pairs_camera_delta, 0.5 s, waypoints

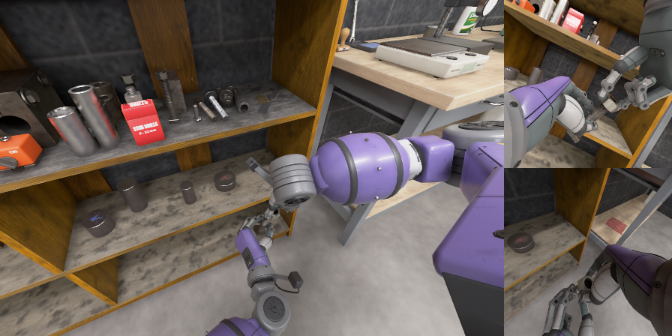R 58 113 544, -34 70 63, 64 -32 69, 17, tips 15 24 124, 15 67 125, 7 45 62, -10 43 56. L 31 151 576, 37 -34 87, 81 58 -12, 13, tips 15 -26 125, 24 -54 125, 7 -54 125, -11 -44 55. Head -36 42. Camera 1083, 0 -74 -67

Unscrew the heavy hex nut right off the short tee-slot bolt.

R: position x=+2 y=-1 z=+1 rotation rx=-0.1 ry=+0.1 rz=+0.2 grip=-15 thumb thumb_x=+0 thumb_y=+5 thumb_z=-1 index index_x=+1 index_y=-5 index_z=-1 middle middle_x=+0 middle_y=+0 middle_z=+0 ring ring_x=+0 ring_y=+0 ring_z=+0 | L: position x=+0 y=+0 z=-1 rotation rx=+0.0 ry=+0.0 rz=-0.1 grip=-13 thumb thumb_x=+6 thumb_y=-29 thumb_z=-10 index index_x=-3 index_y=+14 index_z=-6 middle middle_x=-2 middle_y=+11 middle_z=-6 ring ring_x=+0 ring_y=+0 ring_z=+0
